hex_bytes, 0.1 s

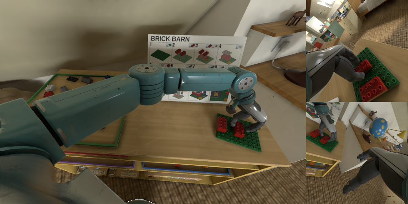R 455 257 -19, 0 100 0, 53 0 85, 96, tips 15 -12 123, 21 106 124, 4 106 125. L 354 419 234, 1 100 -1, -93 1 36, 37, tips 14 -21 124, 21 -73 126, 3 -73 125. Base. Head 32 49. Camera 456, 0 76 66, 100 0 0

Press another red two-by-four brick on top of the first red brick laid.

80080080080080080000080080080080080080080080080082E8C07968088017F388680080080080080080080D809801800800800800800
